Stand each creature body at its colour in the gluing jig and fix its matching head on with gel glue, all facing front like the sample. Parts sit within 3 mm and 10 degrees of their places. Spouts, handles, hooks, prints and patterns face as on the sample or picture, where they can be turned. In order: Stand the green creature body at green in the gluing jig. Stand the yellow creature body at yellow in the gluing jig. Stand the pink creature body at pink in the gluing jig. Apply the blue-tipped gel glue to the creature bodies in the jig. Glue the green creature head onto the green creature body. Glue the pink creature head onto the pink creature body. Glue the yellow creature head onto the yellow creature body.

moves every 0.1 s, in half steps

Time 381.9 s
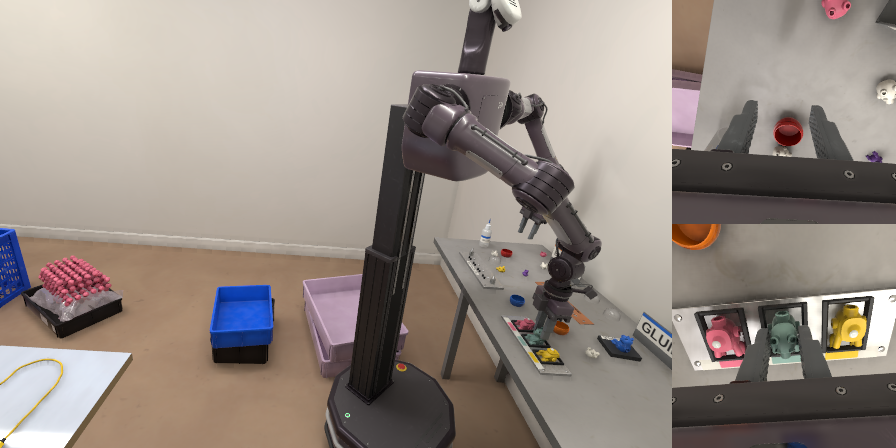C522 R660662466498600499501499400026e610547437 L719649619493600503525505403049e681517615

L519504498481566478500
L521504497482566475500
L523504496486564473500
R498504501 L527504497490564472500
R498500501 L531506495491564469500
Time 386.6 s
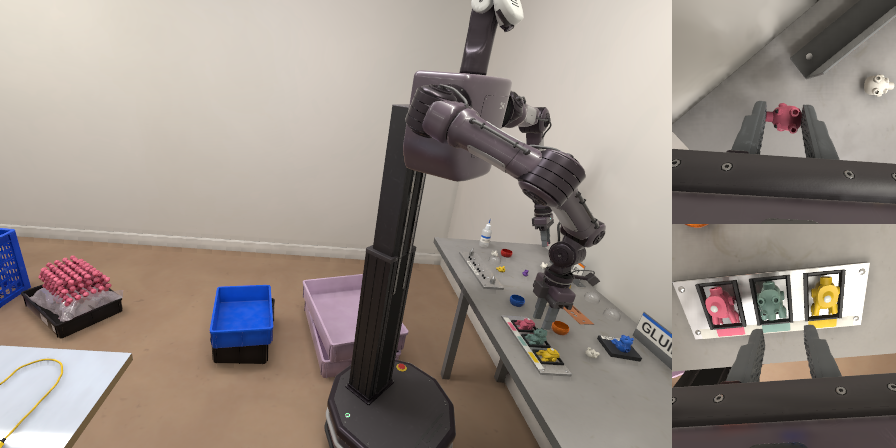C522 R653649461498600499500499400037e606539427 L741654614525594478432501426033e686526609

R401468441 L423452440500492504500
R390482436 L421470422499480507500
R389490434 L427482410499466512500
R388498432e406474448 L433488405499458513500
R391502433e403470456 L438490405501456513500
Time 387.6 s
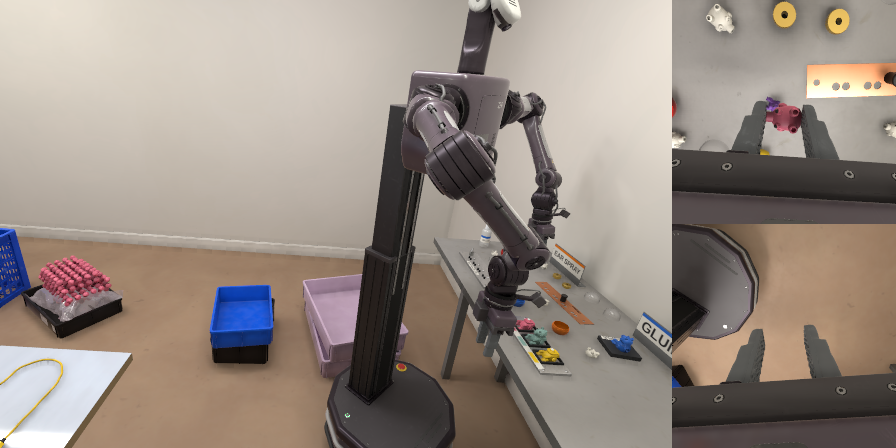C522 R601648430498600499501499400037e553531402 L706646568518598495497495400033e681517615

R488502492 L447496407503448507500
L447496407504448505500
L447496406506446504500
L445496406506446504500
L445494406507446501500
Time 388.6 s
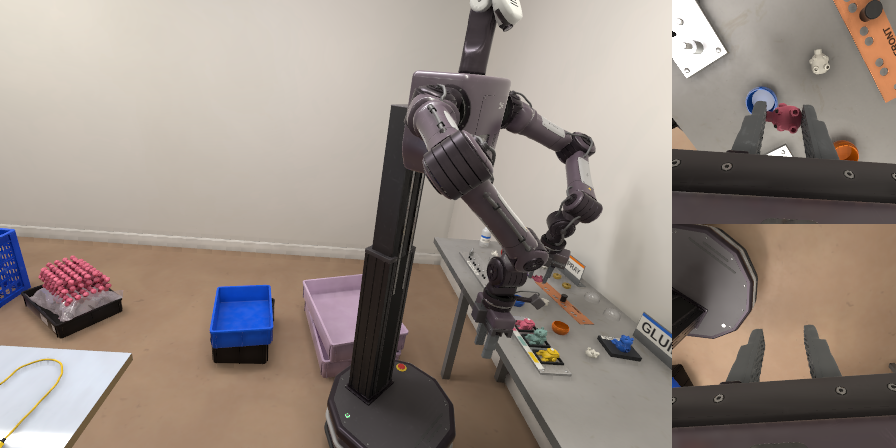C522 R600649429498600499501499400037e551531402 L676645512506598521586506449033e701543560

L445498406510446493500e485496349
L443500407509448491500e469490354
L443504407511450491500e453490361
L447516416509456491500e442490375
L452532432507462492500e435494393
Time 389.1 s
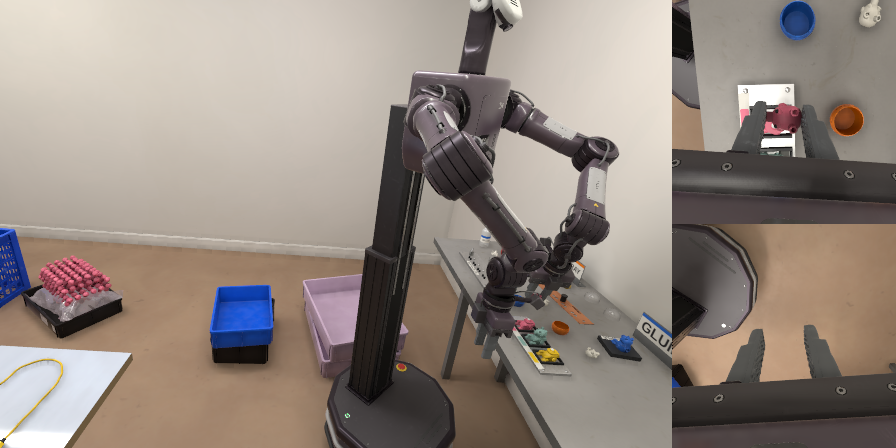C522 R600649429498600499500499400037e551531402 L662646489502595532599502490033e691541521

L470540457505476496500e445508431
L488540483e466518469
L498528501498498501500
hold
hold
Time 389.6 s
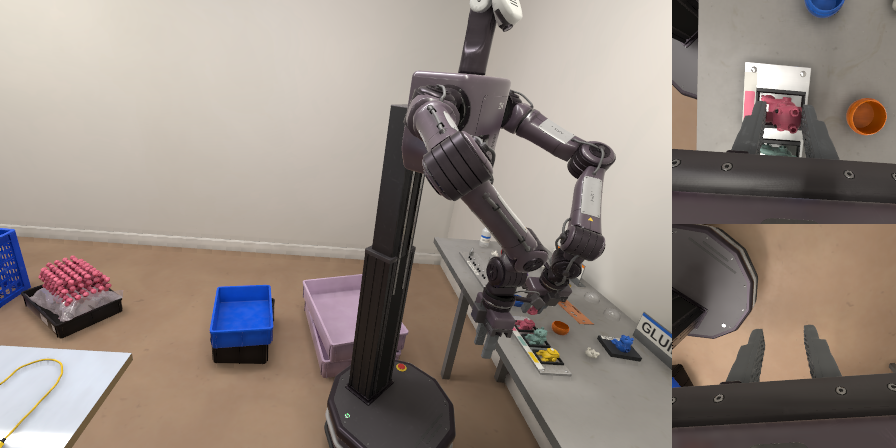C522 R600649429498600499501499400037e551531402 L659655483500594534600500501033e683543512

L499500503
hold
L499512503499500498500
L501526502499498498500
L501530502499496498500
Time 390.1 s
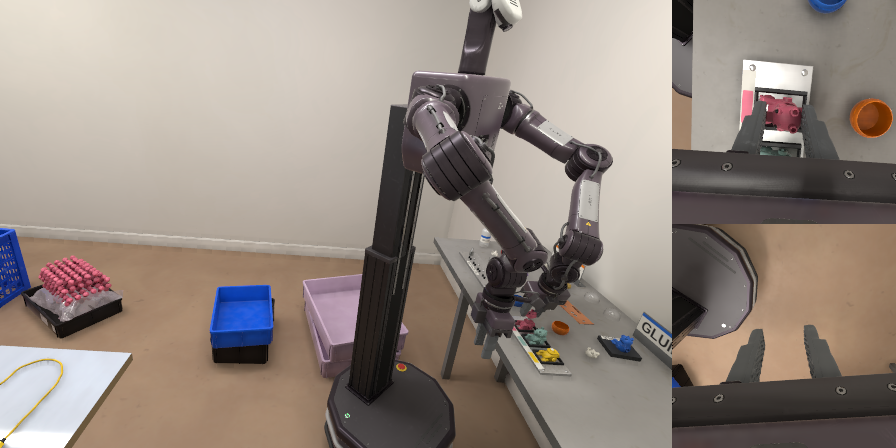C522 R600649429498600499500499400037e551531402 L659659483500594534600499502033e682545511

L501526502
L499520503
L499516503
L499512503
hold
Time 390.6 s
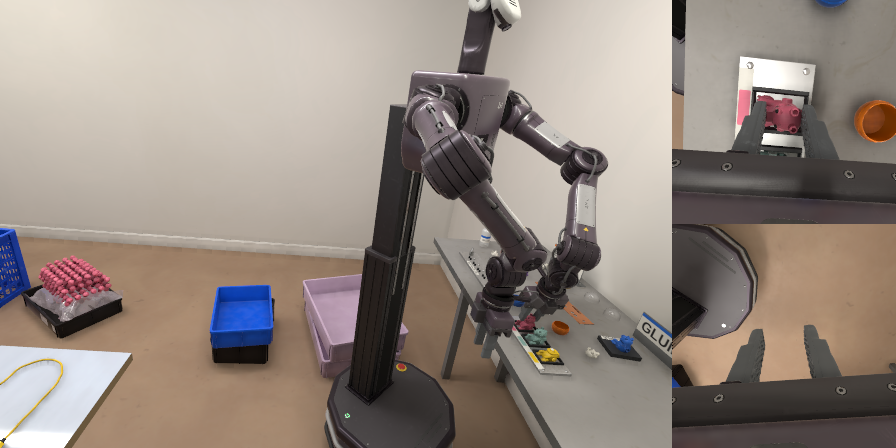C522 R600649429498600499501499400037e551531402 L659662483500594534600499503033e680548510

hold
hold
hold
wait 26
L499504503
L499496503
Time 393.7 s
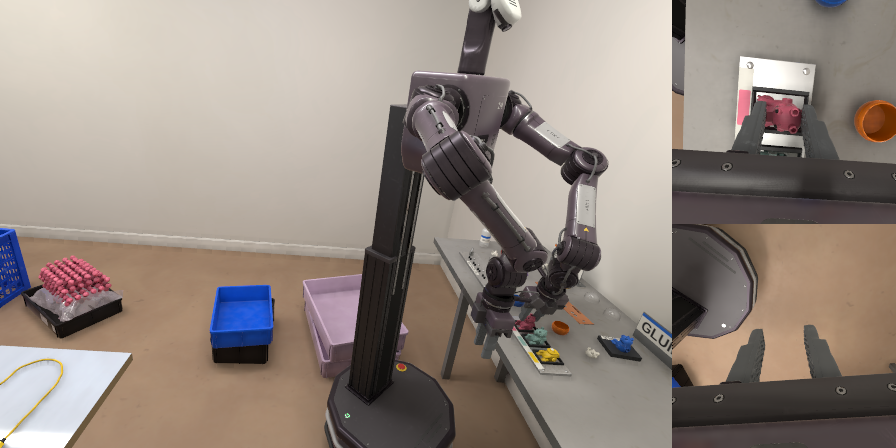C522 R600649429498600499501499400037e551531402 L659662483500594534600499503033e680548510

L498492501
L498490501
hold
hold
hold
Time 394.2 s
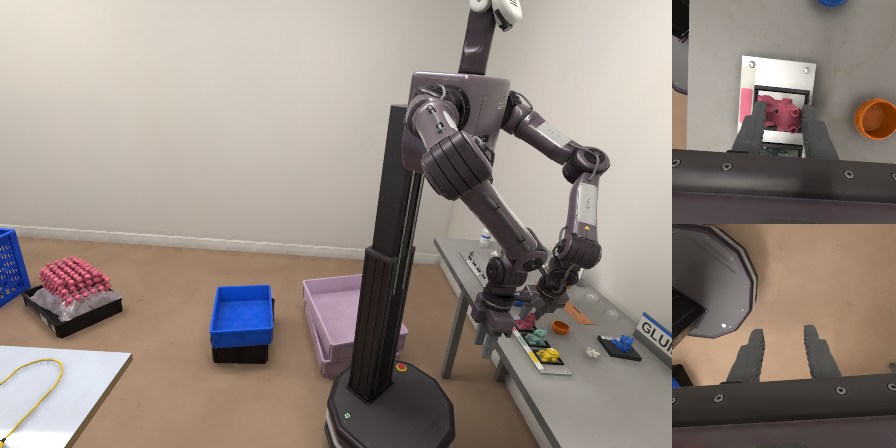C522 R600649429498600499500499400037e551531402 L659660483500594534600499503033e681547511

hold
L501500502
hold
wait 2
L500502504498500501500
L501504506
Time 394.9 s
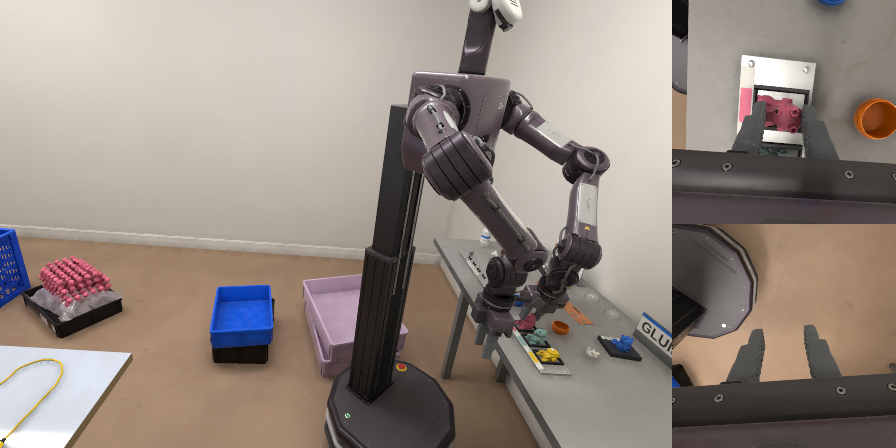C522 R600649429498600499501499400037e551531402 L659661483500594534600499503033e681547511

L501504506
L502504504500500500511
hold
hold
hold
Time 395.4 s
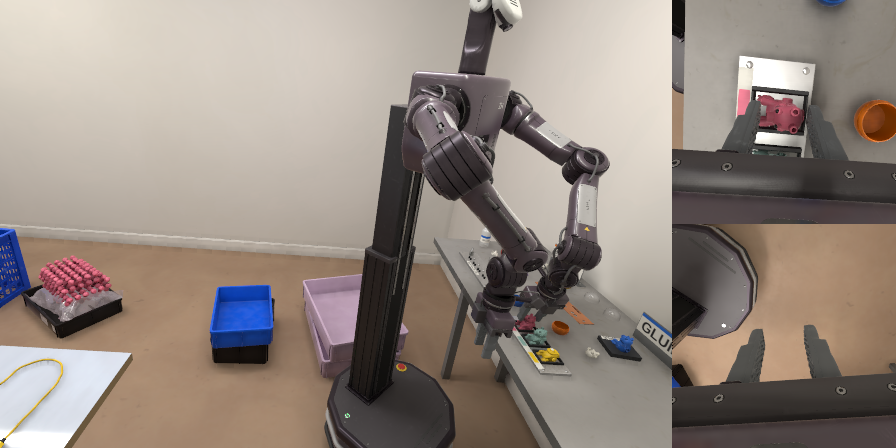C522 R600649429498600499501499400037e551531402 L659662483500594533600499503044e681548511

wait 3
L500500504
L501500506
hold
L500500504
hold
hold
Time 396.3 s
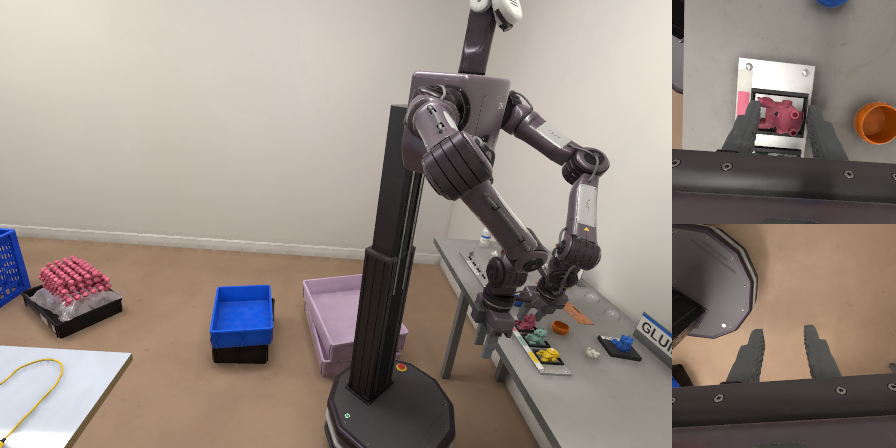C522 R600649429498600499501499400037e551531402 L659662484500594533600499503044e681548512

L501476502
L501452506
L506442528496504502500e541458523
L511444554495508502505
L518456584493510503500
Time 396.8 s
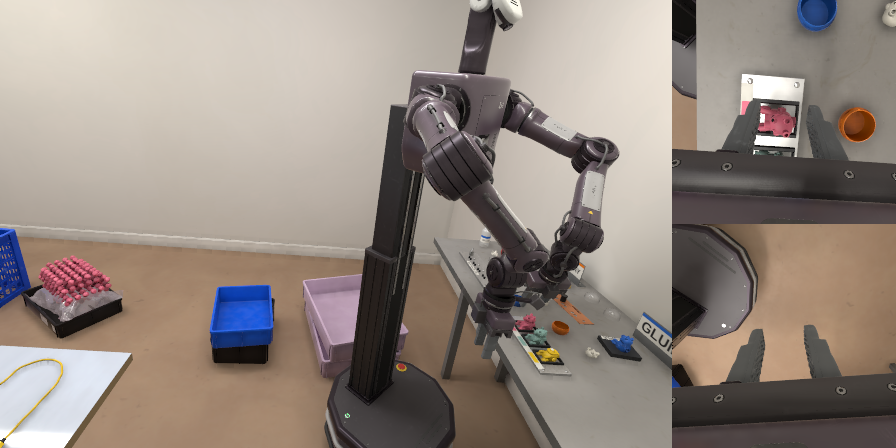C522 R600649428498600499500499400037e551531402 L660652487500595532600500501044e690540518

L521474605489512505500
L523486615487514506500
L522494617488514503500e544472612
L521500615488514503500e530486629
L520502614488516503500e515498655
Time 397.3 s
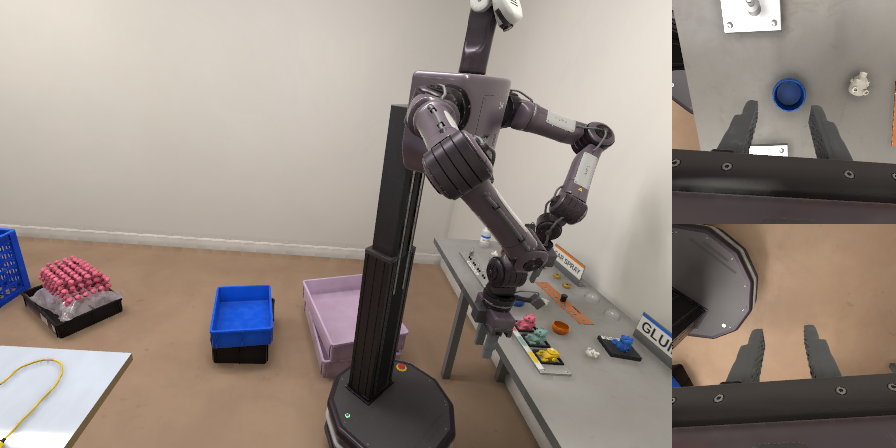C522 R600649429498600499501499400037e551531402 L667647519500598520599503487049e704533550

L521506615488514503500e494500672
L523510615488514503500e472492673
L524516616487514501500e453480668
L524518616487516501500e437468653
L523522615487516501500e431460625
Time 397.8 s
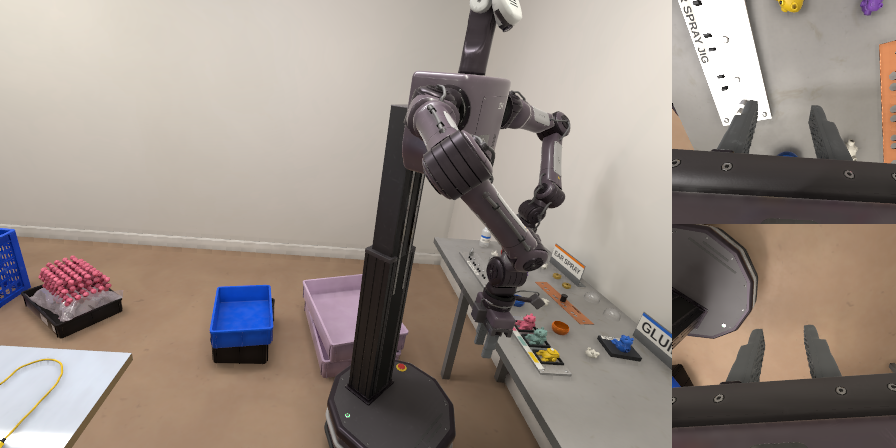C522 R600649429498600499501499400037e551531402 L673650551499600508596503473049e694529597

L523526610489514500500
L519530597491514500500
L517532576491512500500
L510532546493506499500
L502530519497502499500
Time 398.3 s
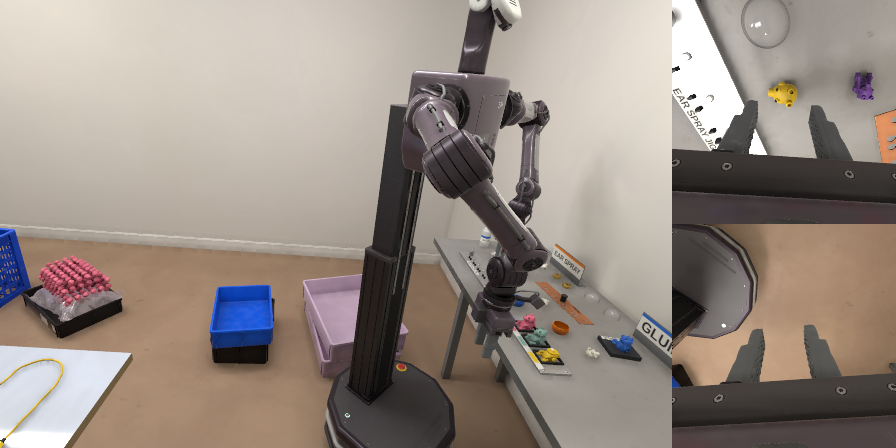C522 R600649429498600499500499400037e551531402 L678659574500600500593500463049e685522610

L499518503
hold
L496498500
hold
hold
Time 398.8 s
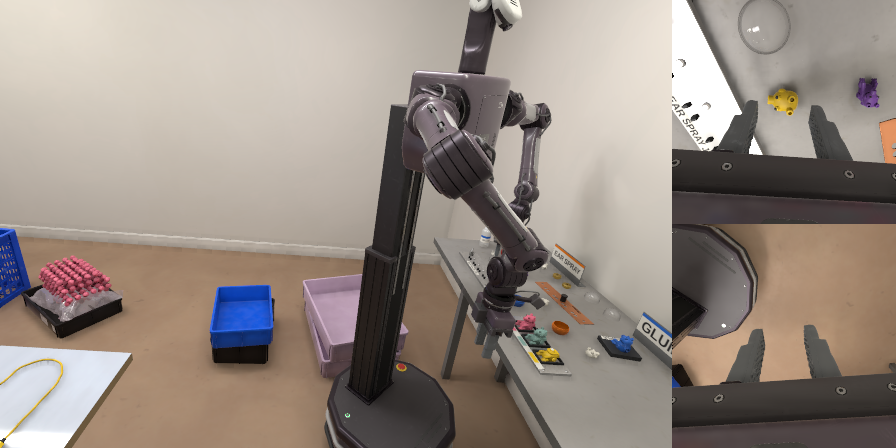C522 R600649429498600499501499400037e551531402 L678661575500600500593500462049e686524609

hold
L497498499
L497498497
hold
hold
hold
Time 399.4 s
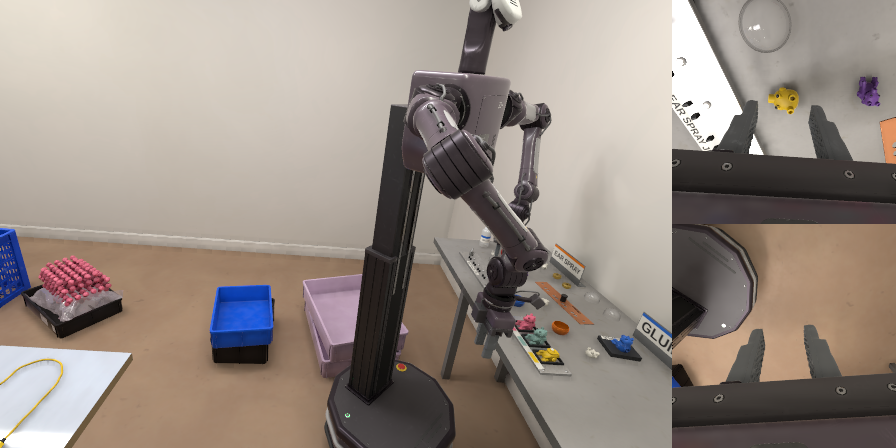C522 R600649429498600499501499400037e551531402 L678661574500600500593500462049e686524609

L497522499
L497544497500502500500e515538476
L497542499
L496530502
L498516501
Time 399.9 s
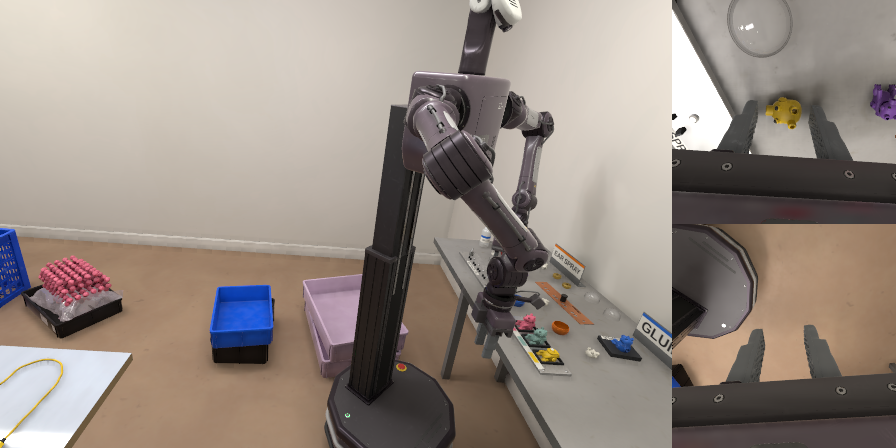C522 R600649429498600499501499400037e551531402 L678670574500600500592500462049e689531604

hold
hold
L497498499500500500478
hold
hold
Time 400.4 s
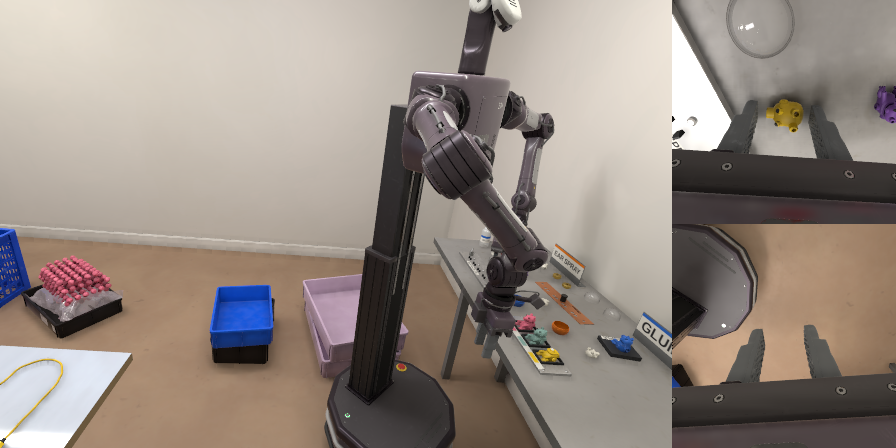C522 R600649429498600499500499400037e551531402 L678671574500600500592500462049e689532604

hold
hold
L498498501
hold
hold
L498474501500500500492
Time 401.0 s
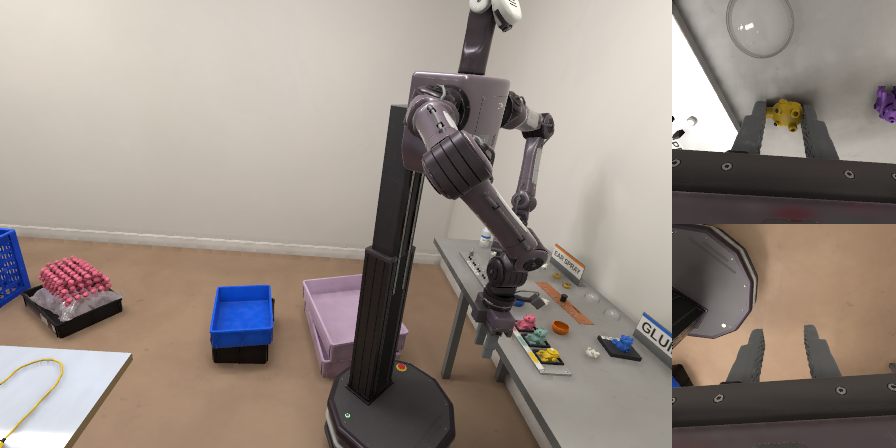C522 R600649429498600499501499400037e551531402 L678671574500600500592500462033e689531604

L498448496
L496432476500498500500
L489428450500494500500
L485438417500492500500
L482456392500490500500
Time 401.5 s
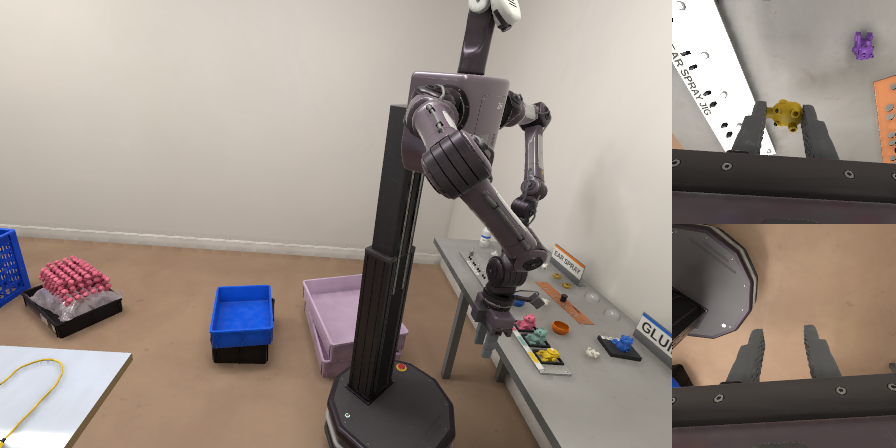C522 R600649429498600499500499400037e551531402 L675653560500600499594500466033e686524609

L482468381502488499500
L481476379500488500500
L480480377500490500500e549548404
L478484378500490500500
L478486378500488500500
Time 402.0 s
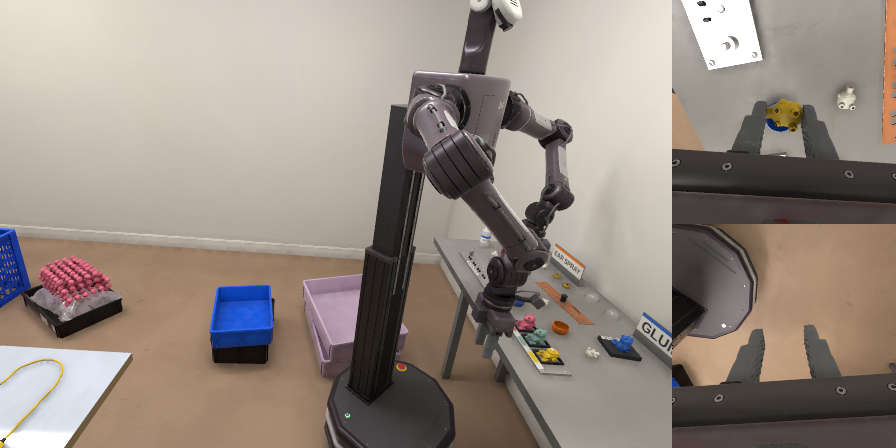C522 R600649429498600499501499400037e551531402 L671647529500600500597500475033e697536587

L478488378500488500500
L478490378500488500500
L478494378500488500500e503532376
L480496377500488500500e493526376
L480498377500488500500e482524381
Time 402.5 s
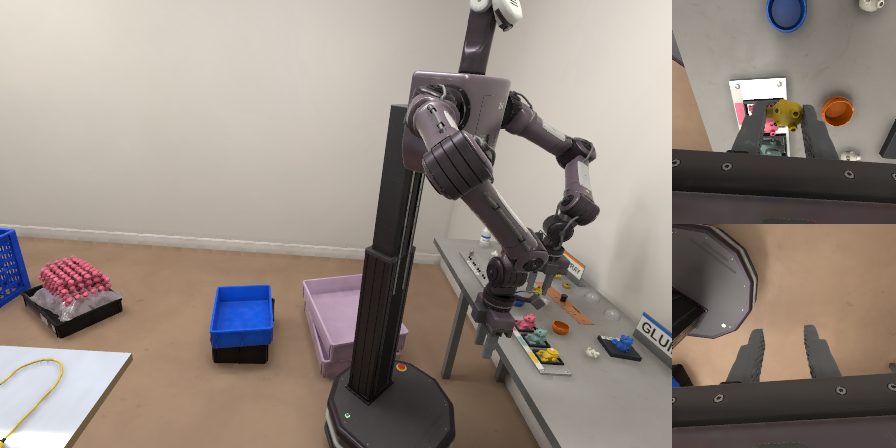C522 R600649429498600499501499400037e551531402 L665646491499600500599501487033e700547554

L479502380500488500500e471522386
R499498503 L479504380497488499500e462516390
L479508380497490499500
L481512384498490501500
L484518395500490500500
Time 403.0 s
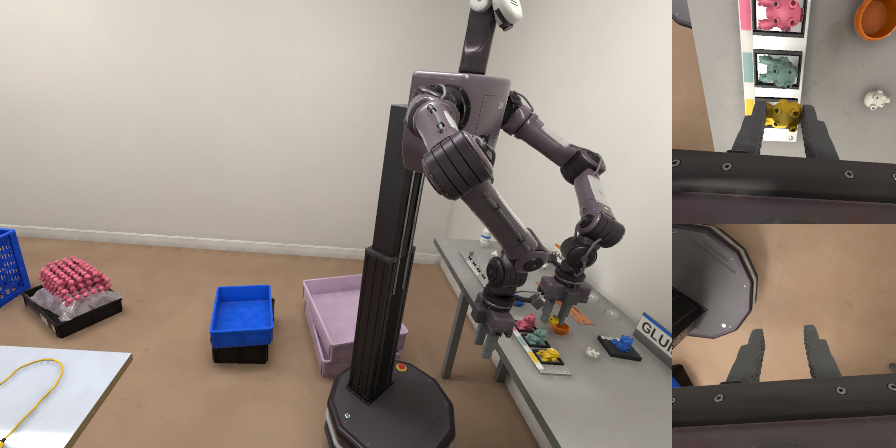C522 R600649429498600499501499400037e551531402 L661648461499600500600501497033e688551524

L486524416500492500500
L492530453497496499500
L499530487497498499500
L503518503
hold
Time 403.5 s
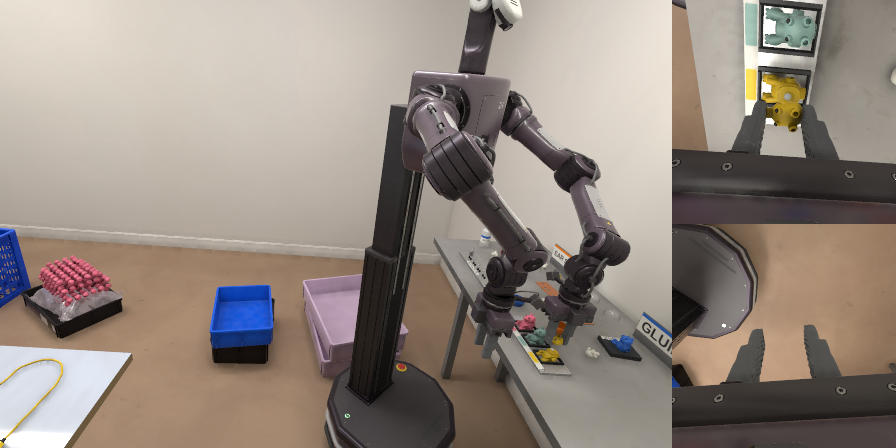C522 R600649429498600499501499400037e551531402 L659655448499600500600501501033e678554513

L502500504
hold
hold
hold
L501498506
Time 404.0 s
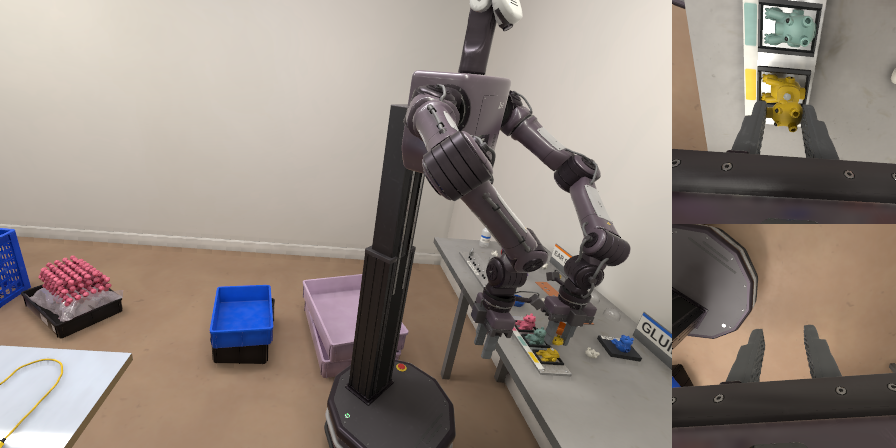C522 R600649429498600499500499400037e551531402 L659655448499600500600501501033e678554513

hold
hold
hold
hold
L502514504500498500500
L502530504
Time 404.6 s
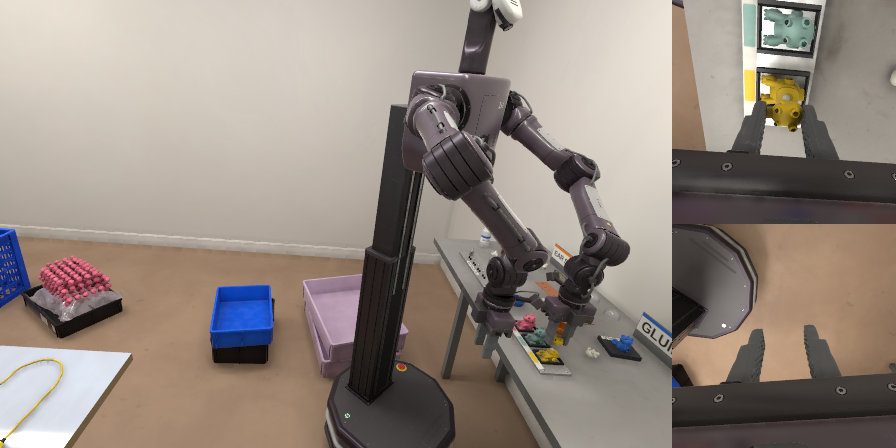C522 R600649429498600499501499400037e551531402 L659656449499600500600501502033e677555513

L502532504
L502524504
L499518503
L499514503
hold
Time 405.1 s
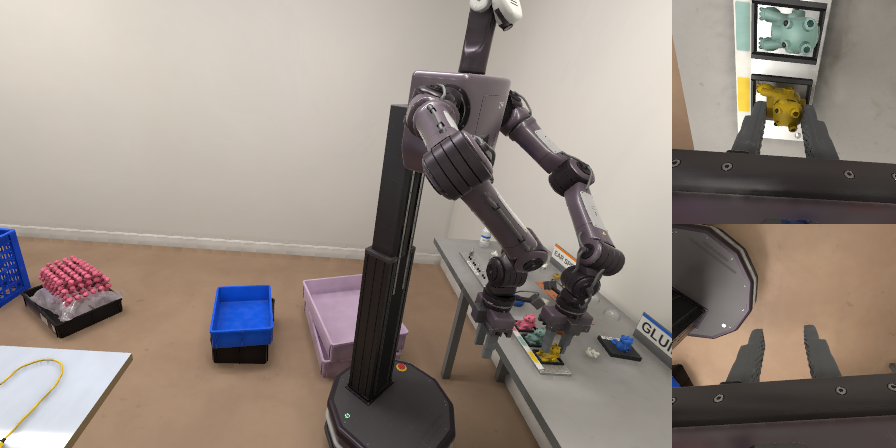C522 R600649429498600499501499400037e551531402 L659662449499600500600501502033e674557512

hold
hold
hold
hold
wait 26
L500502504
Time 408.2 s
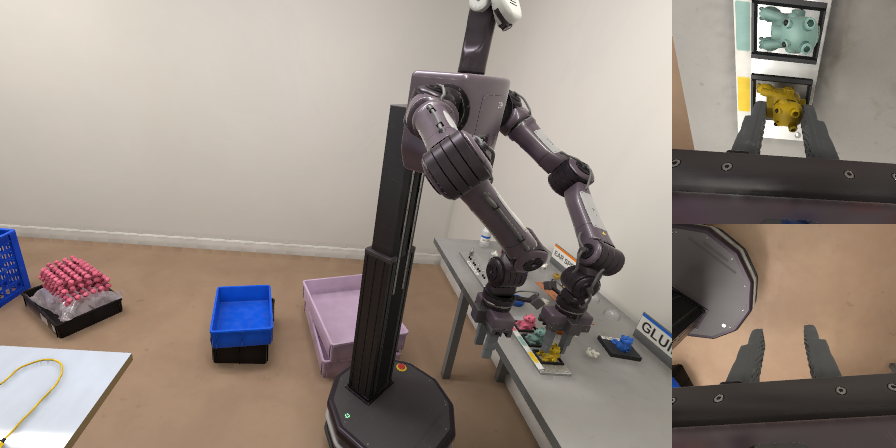C522 R600649429498600499501499400037e551531402 L659662449500600500600500502033e674557512

L500498504
L500494504
L500490504
hold
hold
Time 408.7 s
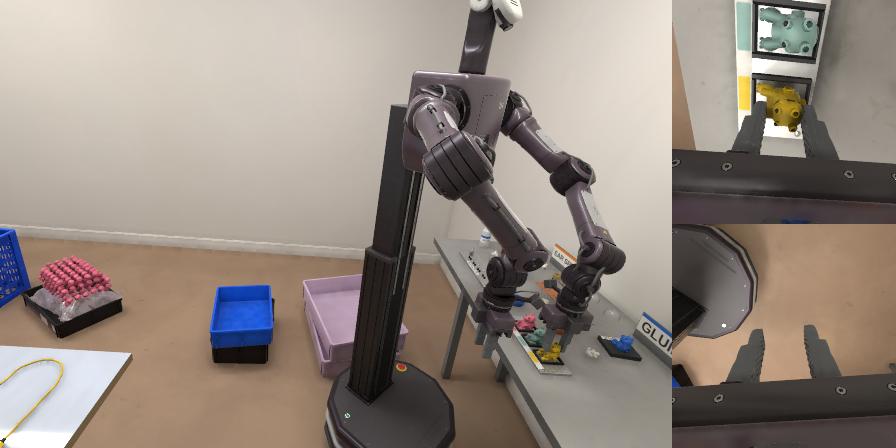C522 R600649429498600499501499400037e551531402 L659661449499600500600501502033e675557513

L499498503
hold
hold
L500502504
L500504504502500499500
hold
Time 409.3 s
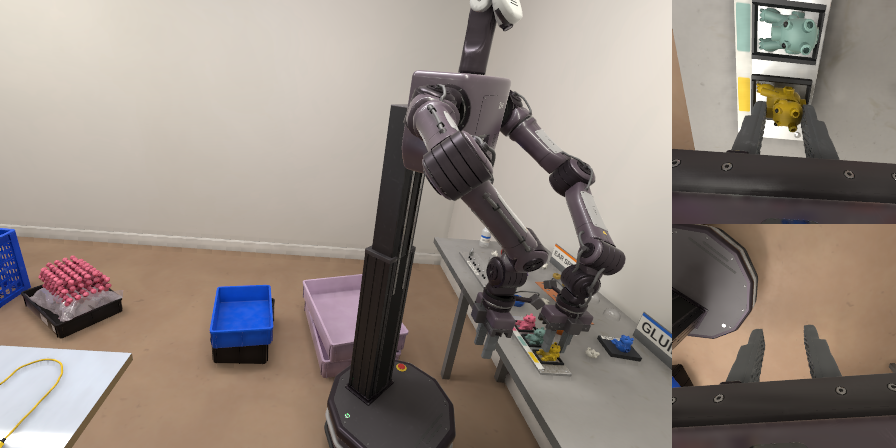C522 R600649429498600499500499400037e551531402 L659662449500600501600500502033e674557512

L499500503500500500511
hold
hold
hold
hold
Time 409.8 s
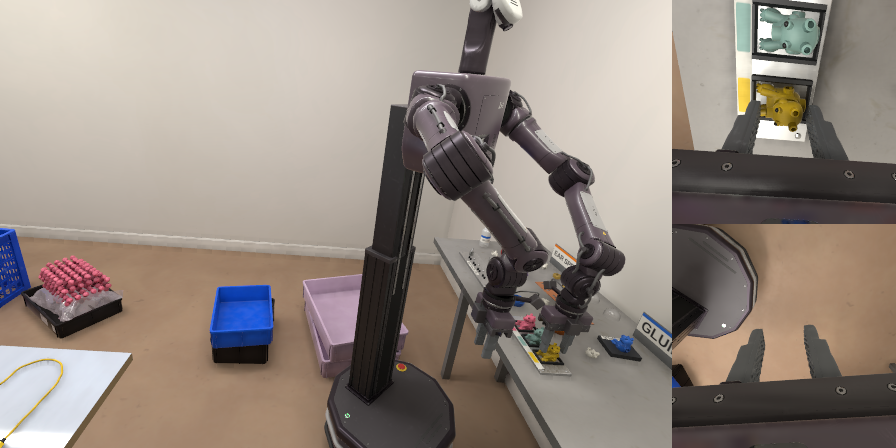C522 R600649429498600499501499400037e551531402 L659662449500600501600500502044e674557512

hold
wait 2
L499472503
L499442507e528474505
L498418529e550468524
L497408556500500500522e560470545
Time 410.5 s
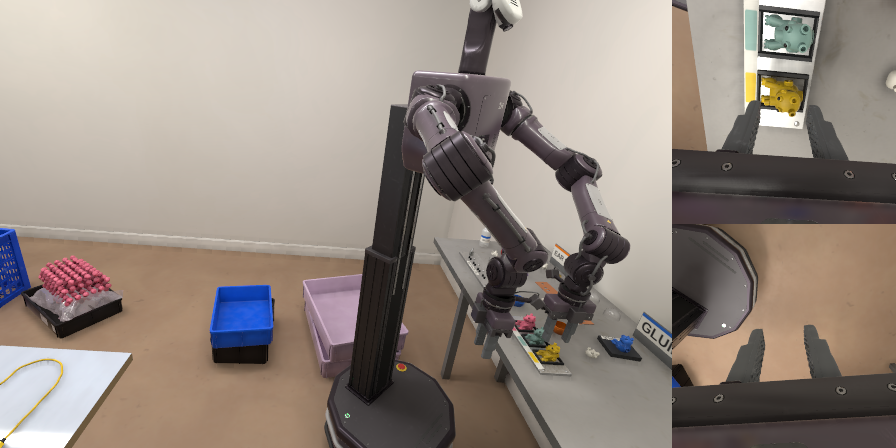C522 R600649429498600499501499400037e551531402 L659654450500600501600500502044e681553515

R502498504500500500500 L497420585e566462558
L494440604e566446558
R499498503 L493462591e547454547
L494476564e527470530
L495488533e513484514
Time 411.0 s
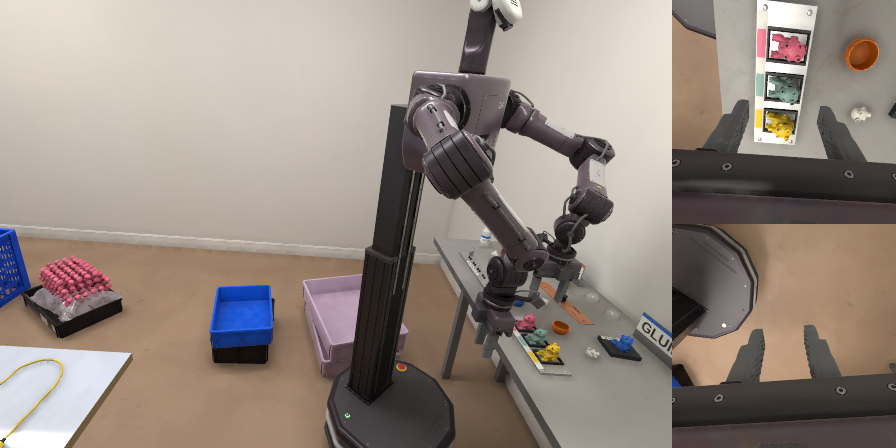C522 R600649429498600499501499400037e551531402 L658637471500600500600500502065e696542530

hold
L499500503
hold
hold
hold
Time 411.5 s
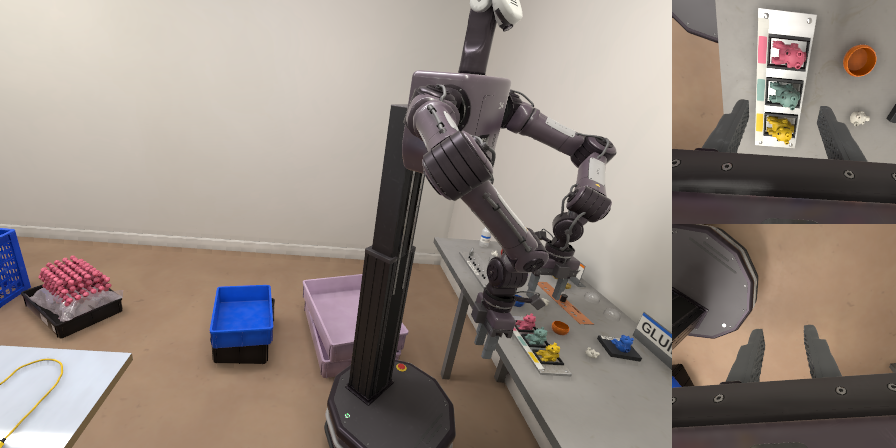C522 R600649429498600499501499400037e551531402 L657636473500600501600500502066e696541530

R499498503500500500540 L500498504500500500540
R499500503500500500540 L499500503500500500540
R499500503500500500540 L501500502500500500540
R499498503500500500540 L501498502500500500540
R501498502500500500540 L499498503500500500533
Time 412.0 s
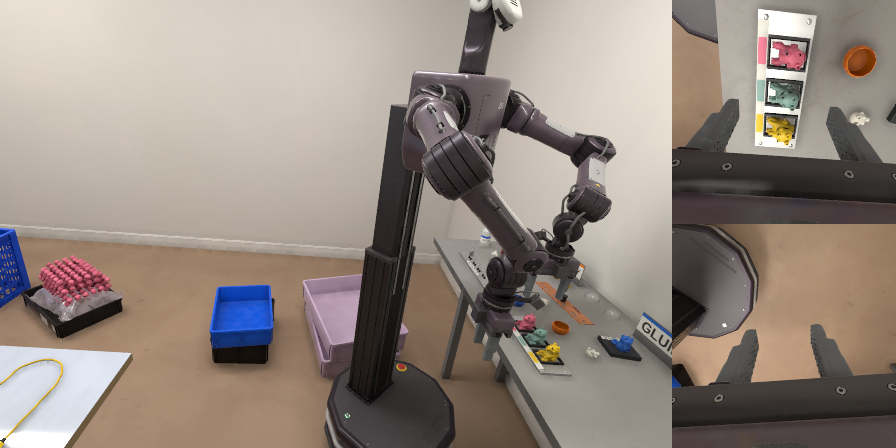C522 R600649429498600500501500400050e551531402 L657636474500600501600500502084e696541530

R501498502500500500540
R499498503500500500538
hold
hold
hold
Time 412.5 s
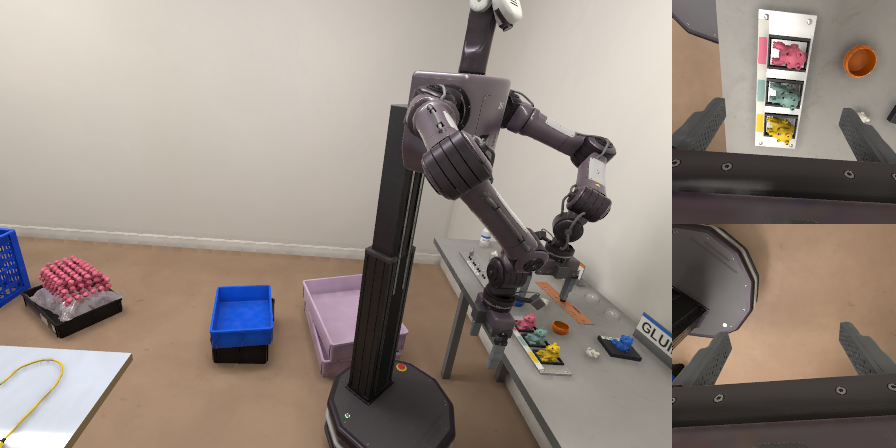C522 R600649429498600500500500400104e551531402 L657636474500600501600500502110e696541530

hold
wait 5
R502498504
hold
hold
hold
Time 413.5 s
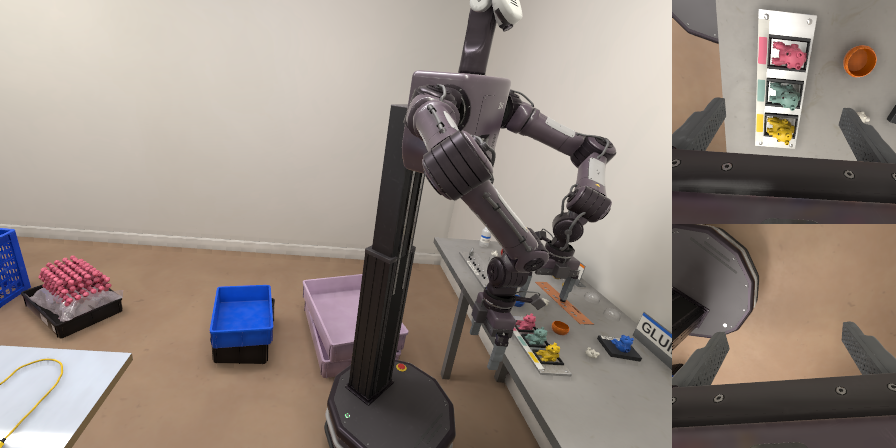C522 R600649429498600500500500400110e551531402 L657636474500600501600500502110e696541530

hold
hold
hold
hold
hold
